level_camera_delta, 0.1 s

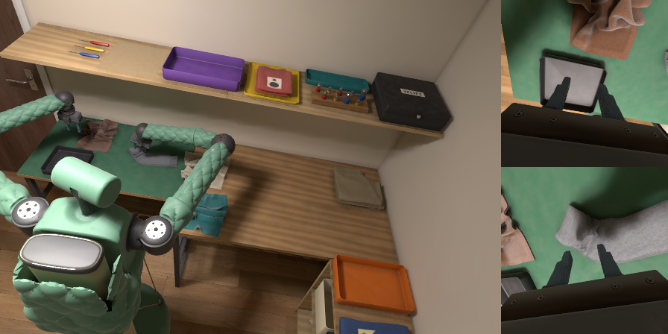R -458 1468 1420, -24 94 25, 95 28 -14, 45. L -806 1354 1409, 0 100 0, 100 0 -10, 48. Base. Camera 1547, 11 73 68, 99 -15 0

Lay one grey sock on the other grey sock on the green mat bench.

R497499504497484493500 L500500500 B500500500
